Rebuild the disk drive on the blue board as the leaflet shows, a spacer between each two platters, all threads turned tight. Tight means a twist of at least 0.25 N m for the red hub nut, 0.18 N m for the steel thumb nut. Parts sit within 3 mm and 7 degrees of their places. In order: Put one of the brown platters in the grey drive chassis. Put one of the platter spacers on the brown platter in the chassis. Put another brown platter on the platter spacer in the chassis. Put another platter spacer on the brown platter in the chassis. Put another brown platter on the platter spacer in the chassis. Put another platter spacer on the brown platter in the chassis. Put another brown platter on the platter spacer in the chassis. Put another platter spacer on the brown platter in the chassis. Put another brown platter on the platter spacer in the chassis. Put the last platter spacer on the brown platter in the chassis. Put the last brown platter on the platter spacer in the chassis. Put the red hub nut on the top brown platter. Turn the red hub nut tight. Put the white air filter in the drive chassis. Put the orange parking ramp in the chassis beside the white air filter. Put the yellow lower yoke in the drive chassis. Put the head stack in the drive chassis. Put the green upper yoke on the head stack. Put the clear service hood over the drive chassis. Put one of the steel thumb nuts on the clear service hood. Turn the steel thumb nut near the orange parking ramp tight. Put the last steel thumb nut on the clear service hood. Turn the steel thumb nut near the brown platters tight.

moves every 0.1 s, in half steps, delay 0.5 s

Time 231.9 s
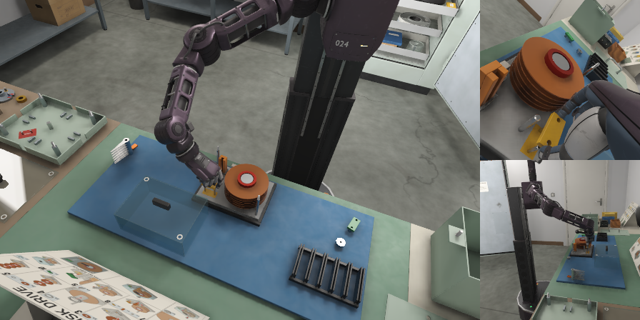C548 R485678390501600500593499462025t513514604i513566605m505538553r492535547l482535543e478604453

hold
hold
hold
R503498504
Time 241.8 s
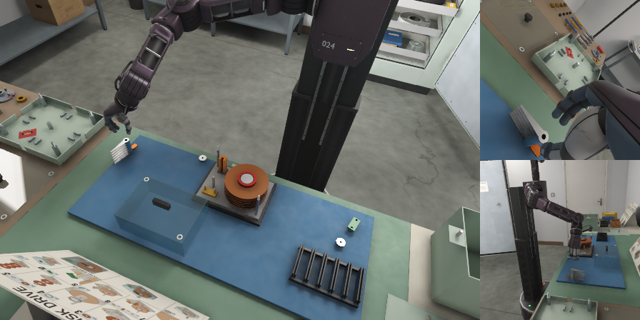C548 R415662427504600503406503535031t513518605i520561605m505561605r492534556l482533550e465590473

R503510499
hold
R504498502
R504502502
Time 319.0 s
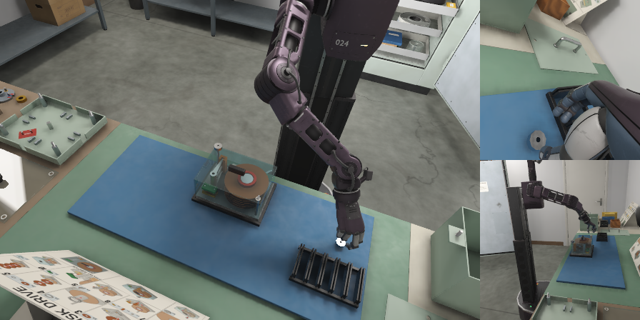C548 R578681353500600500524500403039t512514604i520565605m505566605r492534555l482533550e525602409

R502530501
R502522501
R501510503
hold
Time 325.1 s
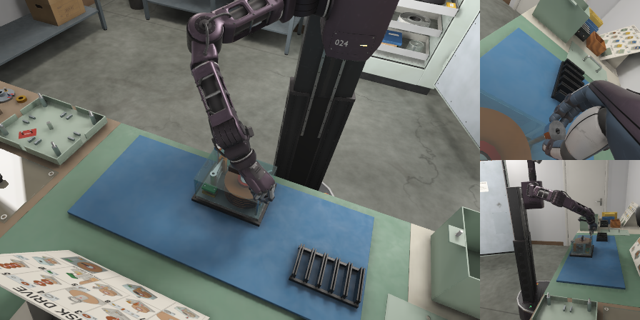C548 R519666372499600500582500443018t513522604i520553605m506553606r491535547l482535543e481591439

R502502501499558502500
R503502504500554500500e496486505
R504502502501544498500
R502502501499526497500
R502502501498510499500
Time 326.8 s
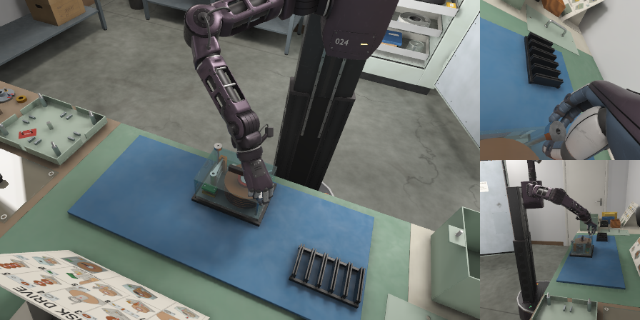C548 R520666372499600500546500411020t512521604i520553605m505554605r491536547l482536543e479587441

hold
R500498496502494501500r500500503l501498503
R488498479502482501500m501500500
R493498472500472500500r500500502e513498477
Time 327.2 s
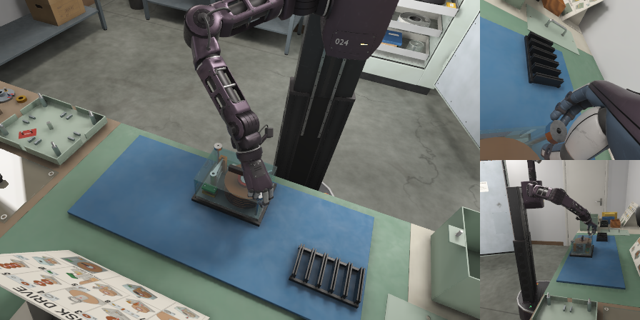C548 R519666372499600500546500411029t512517604i520558605m505559605r491536548l482535544e479587441

R528496502498468499500l500500502e504508495
R551498542500466500500r500500502e492504512
R524498556500466500500
R484498539499466502500t504506500
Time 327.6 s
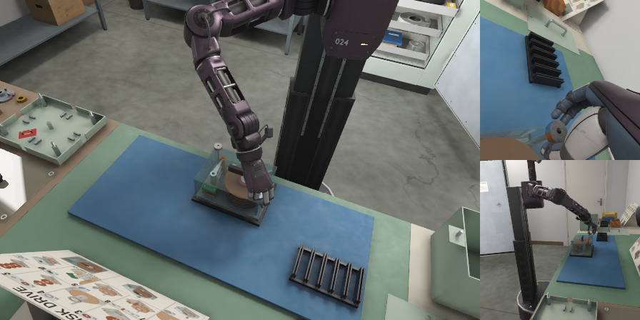C548 R519666372499600500547501412030t513518604i520560605m505561605r491533552l482534547e480587440

R451498488500466500500t501502500
R453500449500470500500
R487500443501482498500t500499500m499496499
R527500471500494500500i498497500
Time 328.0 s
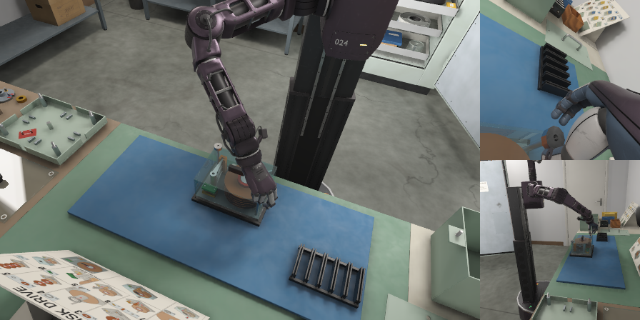C548 R522666372499600500565501424034t510513604i520560605m506561605r492533555l482533550e481586438

R553500523i499499500
R547498560e481474522
R513498566
R477498534t506506500
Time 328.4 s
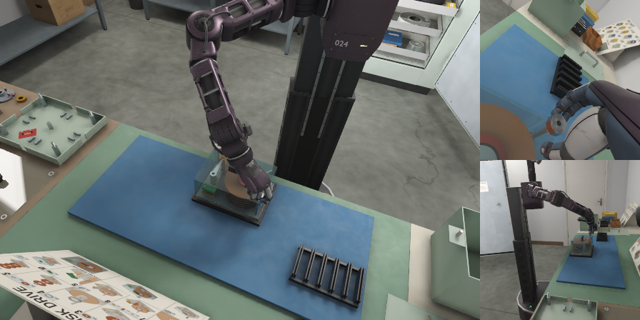C548 R516666372499600500581501441032t513519604i521564606m506562606r492533555l482533550e481592440

R452500479t501502500
R457500442
R489500439
R526502468
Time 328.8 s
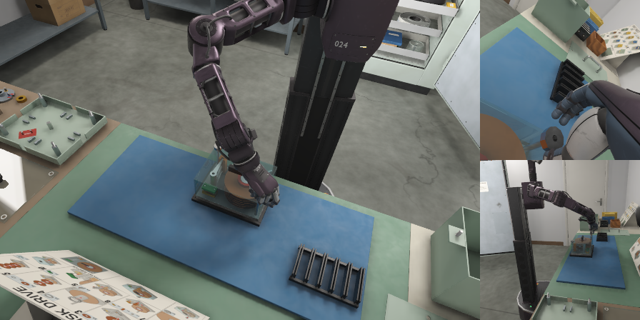C548 R522666373499600500582501443036t508513604i520560605m506561605r492533555l482533550e481590439

R552500520
R547498560e480476524
R513496566
R479496534t506506500
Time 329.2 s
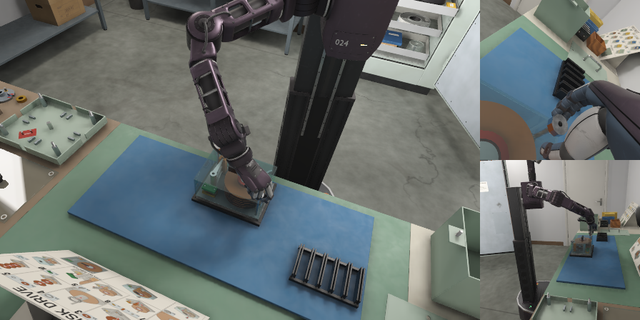C548 R516666372499600500583500444033t513518604i521564606m506563605r492533555l482533550e481592440

R452498479t502502500
R457500442t500501500
R489502439
R526502468
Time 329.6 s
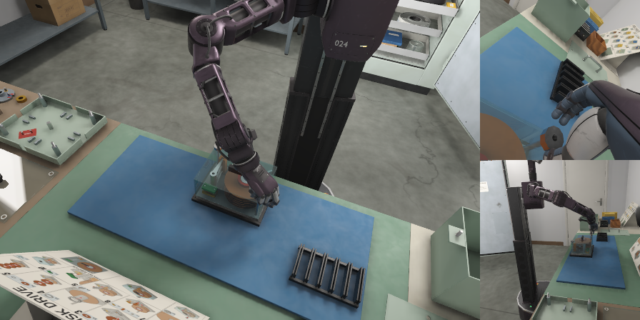C548 R522666373499600500582501443035t508513604i520560605m506561605r492533555l482533550e481590439

R551500522e498482495
R547496560e480472519
R513496566
R479496534t507506500
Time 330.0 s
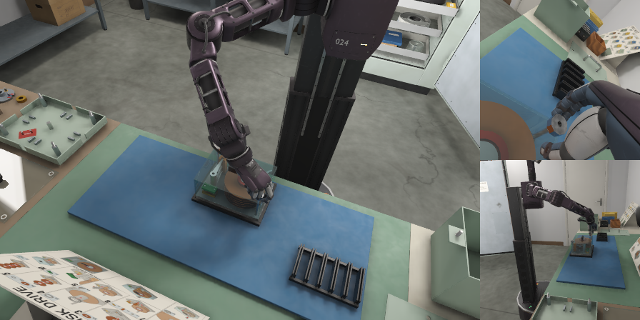C548 R516666372499600500583500444033t513518605i521564606m506563605r492533555l482533550e481592440

R452500479t502502500
R457500442
R489502439
R526502468m499497500
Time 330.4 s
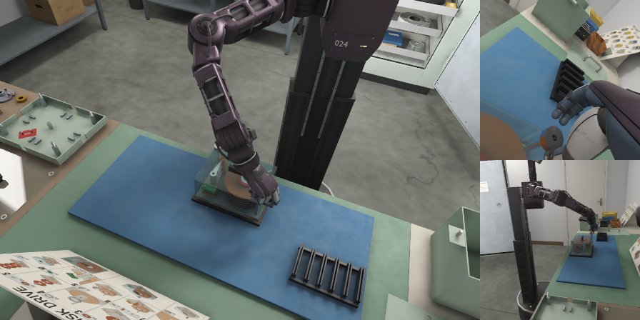C548 R521666371499600499582501443034t506514604i520560605m506561605r492533555l482533550e481590438

R551500522m500499500
R547496560e480474524
R514496564
R479496534t506505500
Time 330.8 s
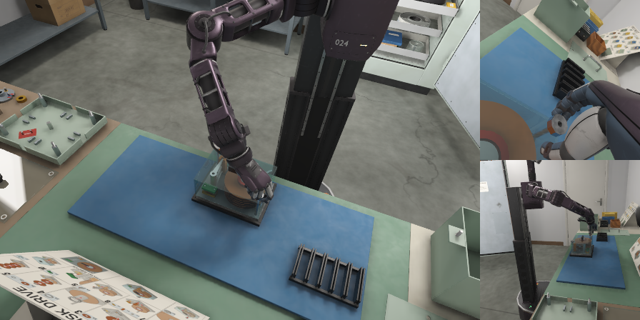C548 R516666372499600500583500444033t513518605i521564606m506563605r492533555l482533550e481591439

R452500479t501502500
R457500442
R489502439
R524502467
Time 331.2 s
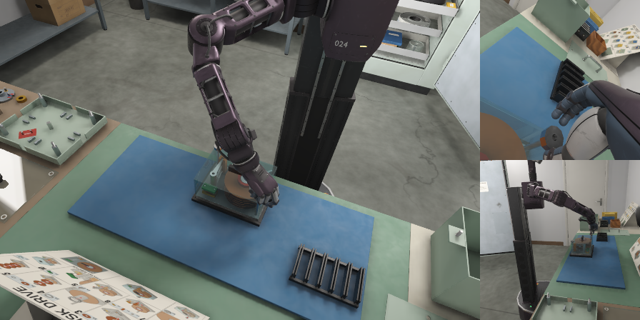C548 R522666373499600500582501443034t508513605i520560605m505560605r492533555l482533550e481590438

R552500520t500499500e498486499
R547496560e480472519
R515496567t503501500
R479496534t506506500
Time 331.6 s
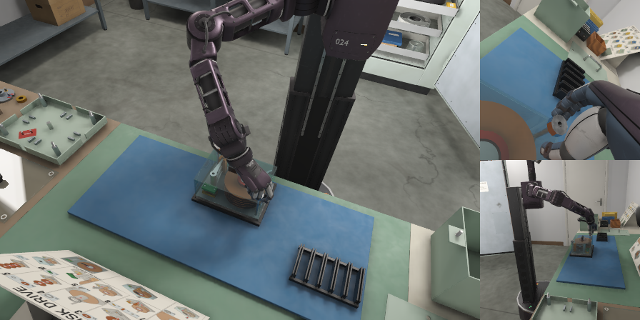C548 R517666372499600500583500444032t513518605i521564606m506563606r492533555l482533550e481591439

R452498479t502502500
R456502444
R489502439
R524502467
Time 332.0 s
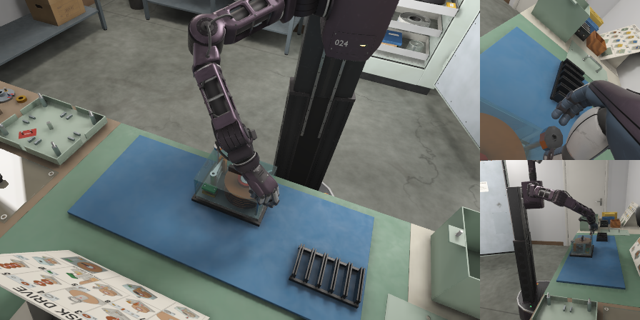C548 R522666373499600500582501443035t507513605i520560605m506560605r492533555l482533550e481589438

R551500522
R549498561e481474522
R514496564t503502500
R477496534t505506499
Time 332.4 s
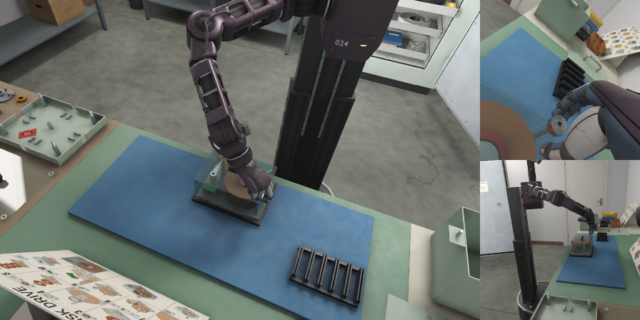C548 R516666372499600499583500444033t513518605i521564606m506563606r492533555l482533550e481591439

R452500479t501502500
R457500442
R490500438
R526502468
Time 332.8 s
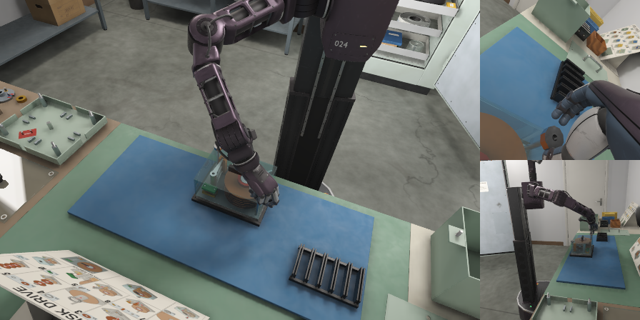C548 R521666371499600500582501443034t508514605i520560605m506560605r492533555l482533550e481590438

R551500522e498484499
R547498560e480474524
R514496564e473482538
R479496534t506506499e480498533
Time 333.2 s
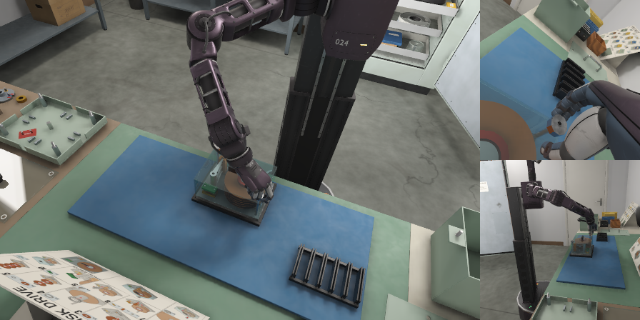C548 R516666372499600500583500444032t513518605i521564606m506563606r492533555l482533550e481591439

R454498480t501502499e500514504
R457500442e519518474
R489502439
R524500467
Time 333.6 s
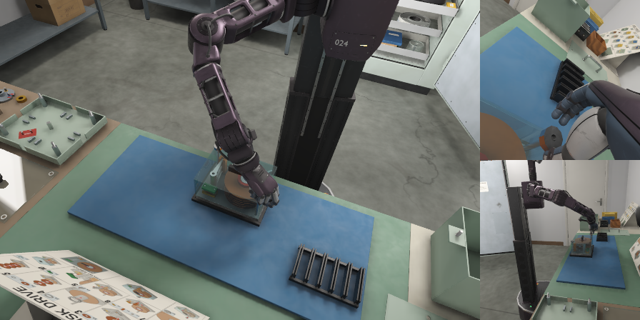C548 R521666371499600500582501443034t507514605i520560605m506560605r492533555l482533550e482589438

R551500522
R553498556
R537498548t503501501
R521496521t507506500
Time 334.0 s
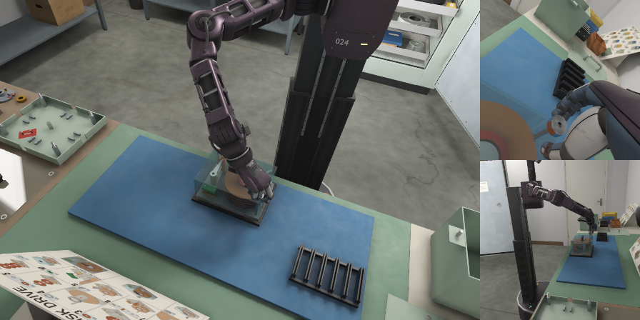C548 R517666374499600499583500444032t513519604i520562605m506565606r492533555l482533550e481591439

Rt502502500
hold
hold
hold
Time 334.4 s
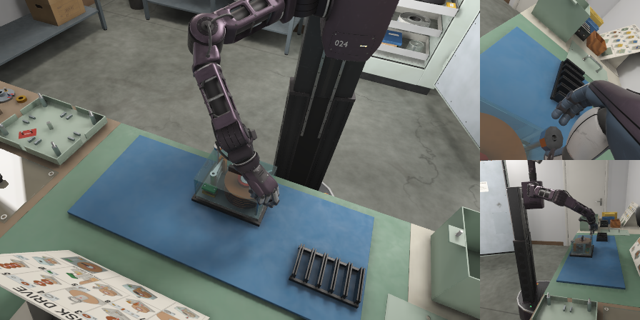C548 R522667373499600500582501443035t507513604i520560605m506560605r492533555l482533550e482589438

R499498502
hold
hold
R484500515
